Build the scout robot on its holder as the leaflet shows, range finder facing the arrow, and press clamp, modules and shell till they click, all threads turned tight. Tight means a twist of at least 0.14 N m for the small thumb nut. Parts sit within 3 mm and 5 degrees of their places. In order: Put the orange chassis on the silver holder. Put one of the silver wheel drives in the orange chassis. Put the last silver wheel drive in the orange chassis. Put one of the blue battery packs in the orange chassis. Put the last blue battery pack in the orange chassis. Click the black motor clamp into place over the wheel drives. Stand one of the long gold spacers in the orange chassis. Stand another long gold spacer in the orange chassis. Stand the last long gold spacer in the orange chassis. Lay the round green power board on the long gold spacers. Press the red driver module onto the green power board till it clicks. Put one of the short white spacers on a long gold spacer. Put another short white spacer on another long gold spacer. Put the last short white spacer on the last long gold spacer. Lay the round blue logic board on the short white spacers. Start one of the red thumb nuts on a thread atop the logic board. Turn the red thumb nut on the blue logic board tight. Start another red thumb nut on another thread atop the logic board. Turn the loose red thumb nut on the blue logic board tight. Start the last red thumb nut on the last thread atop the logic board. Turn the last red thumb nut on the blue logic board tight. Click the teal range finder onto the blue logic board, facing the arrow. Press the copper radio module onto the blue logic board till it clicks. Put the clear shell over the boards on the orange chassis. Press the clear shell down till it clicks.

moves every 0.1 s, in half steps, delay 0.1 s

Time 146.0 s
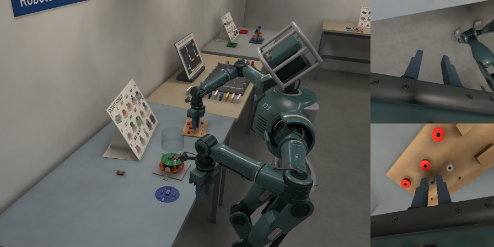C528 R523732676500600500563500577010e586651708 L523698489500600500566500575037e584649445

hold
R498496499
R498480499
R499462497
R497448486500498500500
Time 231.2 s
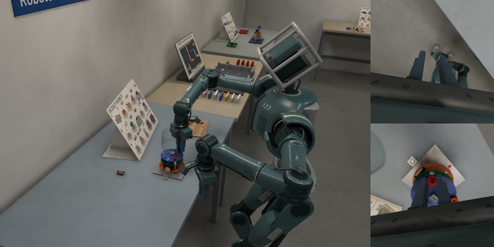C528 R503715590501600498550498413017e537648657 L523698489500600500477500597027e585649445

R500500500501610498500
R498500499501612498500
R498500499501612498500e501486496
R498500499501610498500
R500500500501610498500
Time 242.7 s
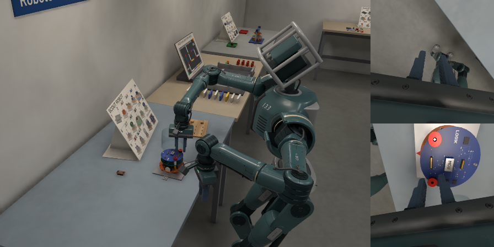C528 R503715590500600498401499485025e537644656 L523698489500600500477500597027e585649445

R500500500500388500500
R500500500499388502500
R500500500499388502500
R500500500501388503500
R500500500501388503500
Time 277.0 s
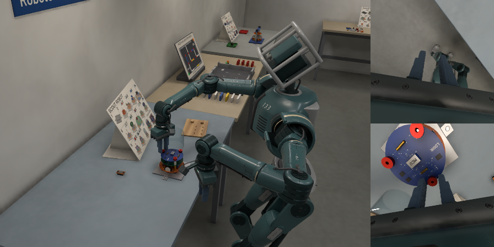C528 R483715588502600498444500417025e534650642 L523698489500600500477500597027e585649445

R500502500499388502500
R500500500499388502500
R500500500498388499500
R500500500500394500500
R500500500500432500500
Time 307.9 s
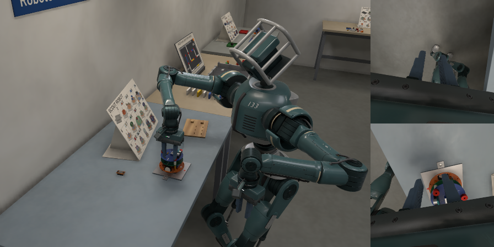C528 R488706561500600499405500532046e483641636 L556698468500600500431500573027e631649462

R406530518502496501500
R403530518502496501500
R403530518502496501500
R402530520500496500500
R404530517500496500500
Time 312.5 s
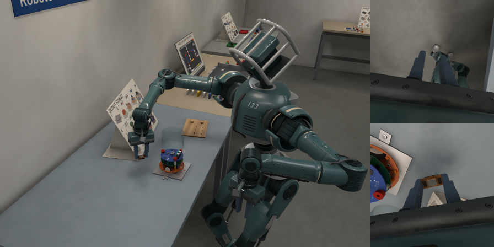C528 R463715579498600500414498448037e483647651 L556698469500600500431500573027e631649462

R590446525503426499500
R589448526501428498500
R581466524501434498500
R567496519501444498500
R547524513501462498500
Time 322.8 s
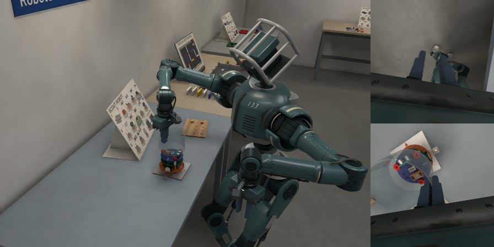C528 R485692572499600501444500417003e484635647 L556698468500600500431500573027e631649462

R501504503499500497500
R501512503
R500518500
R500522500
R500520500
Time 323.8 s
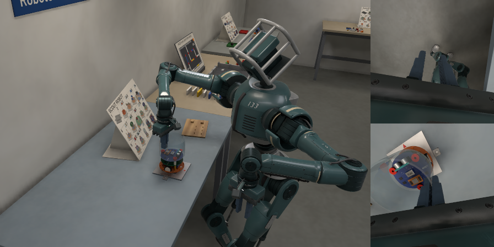C528 R485700573500600500444500417003e484639648 L556698468500600500431500573027e631649462

hold
R500518500
R502538501
R502552501
R500550500
R500542500
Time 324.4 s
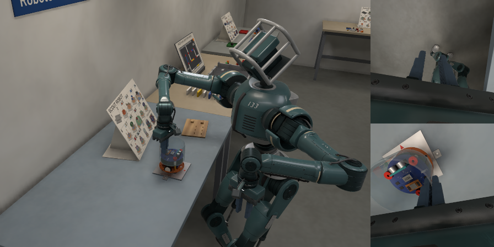C528 R485709573501600500444501417003e483644647 L556698468500600500431500573027e631649462

R500530500
R502522501
R500516500
R500510500
hold
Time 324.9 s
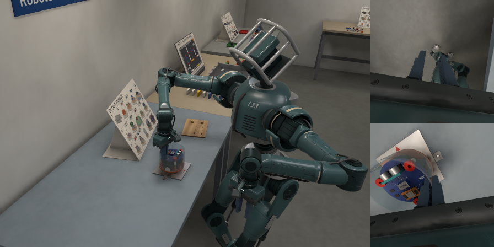C528 R485715573500600500443500418003e482646647 L556698468500600500431500573027e631649462

hold
R500502500500500500511
hold
hold
hold
hold
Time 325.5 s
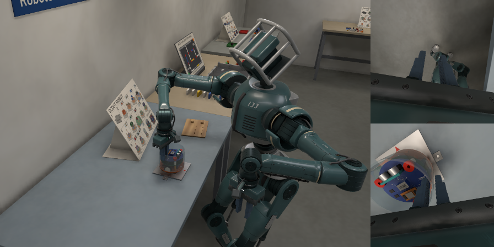C528 R485715573500600500443500418014e482646646 L556698468500600500431500573027e631649462

hold
R500486500
R500470500
R500462500499500502500e503476502
R500468500
R500482500
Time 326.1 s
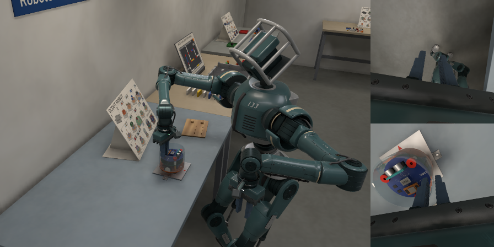C528 R485709573500600500444500417014e483643647 L556698468500600500431500573027e631649462

hold
hold
hold
R504500508500500500540
R510500517500500500540
R513498521500500500540
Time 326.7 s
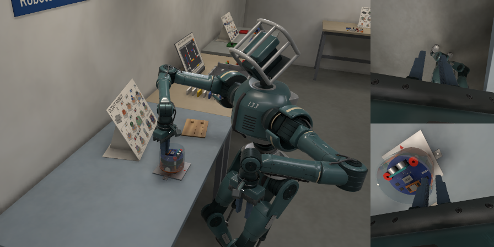C528 R486708574500600500444500417024e483642649 L556698468500600500431500573027e631649462

R514500522500500500540
R515500520500500500540
R514500519501500498540
R513500521501500498540
R513500521500500500540
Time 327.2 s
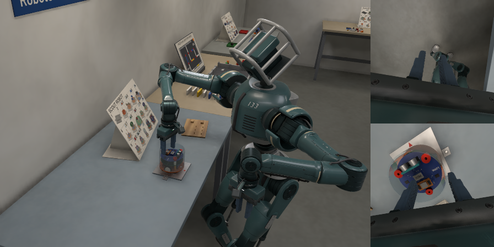C528 R490708580500600500444500417069e484642654 L556698468500600500431500573027e631649462

R514500519500500500540
R514500519
R512502518
R509506516
R506512509
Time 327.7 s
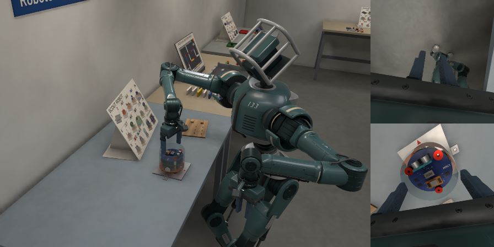C528 R493708584500600500444500417109e485643658 L556698468500600500431500573027e631649462

R503514502
R500510500
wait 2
R500512500
R500518500
R500524500
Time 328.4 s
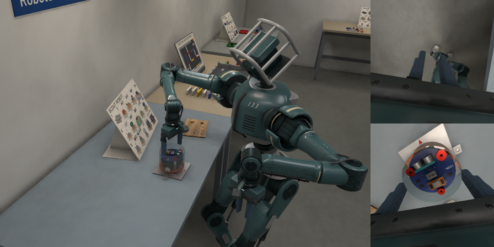C528 R493710585500600500444500417109e485644659 L556698469500600499431500573027e631649462

R500530500
R500530500
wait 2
R500512500
R500494500
R497472508e506478509
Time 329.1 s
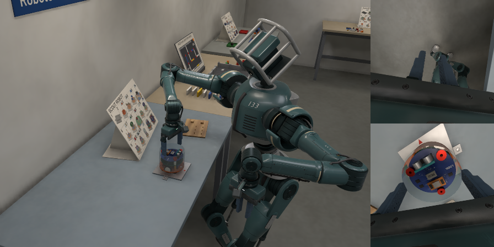C528 R493710585500600500444500417109e485644659 L556698469500600500431500573027e631649462

R495452518e510472524
R486446541
R477448562
R472448573
R474446574
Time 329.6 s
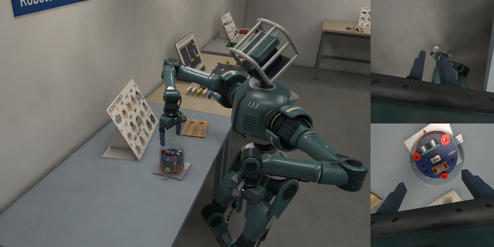C528 R489698595500600500444500417109e491639672 L556698468500600500431500573027e631649462

R476450571
R477454566
R480462554
R485472540
R493486522
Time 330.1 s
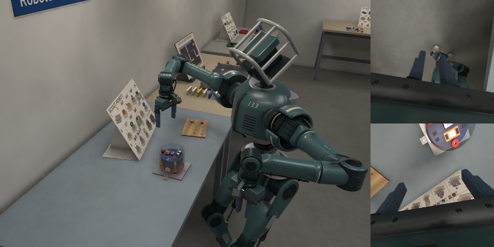C528 R484686611500600500444500417109e499640686 L556698469500600500431500573027e631649462

hold
hold
hold
hold
hold
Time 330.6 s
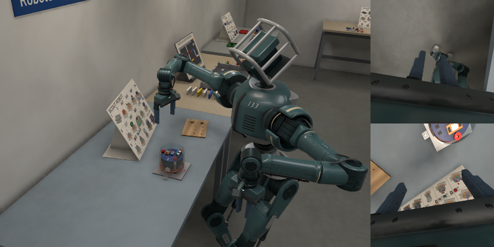C528 R483685613500600500444500417109e499640686 L556698468500600500431500573027e631649462

hold
hold
hold
hold
hold
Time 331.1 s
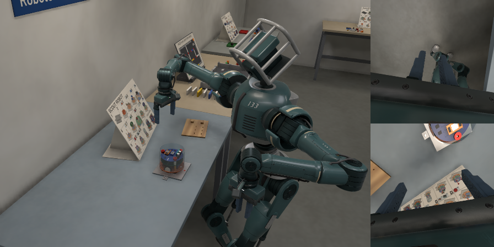C528 R483685613500600500444500417109e499640686 L556698468500600500431500573027e631648462

done
